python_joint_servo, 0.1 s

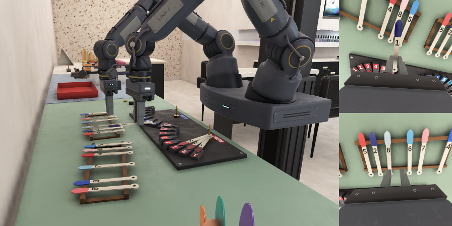R joints -6 57 1 78 -27 51 23, 562 -135 67, -1 1 -100, 2 -100 -1, 24. L joints -10 50 6 92 -36 46 49, 509 89 90, 4 1 -100, 14 -99 0, 12. Torso joints 533. Base. Camera 701 833 330, -35 -90 -27, -93 36 1
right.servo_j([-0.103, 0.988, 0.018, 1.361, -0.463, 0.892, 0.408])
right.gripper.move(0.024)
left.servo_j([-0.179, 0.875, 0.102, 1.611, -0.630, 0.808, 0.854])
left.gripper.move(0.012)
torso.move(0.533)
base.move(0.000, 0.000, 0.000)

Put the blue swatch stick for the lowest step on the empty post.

right.servo_j([-0.074, 1.028, 0.007, 1.326, -0.469, 0.865, 0.392])
left.servo_j([-0.338, 0.859, 0.041, 1.725, -0.618, 0.733, 1.133])
left.gripper.move(0.000)
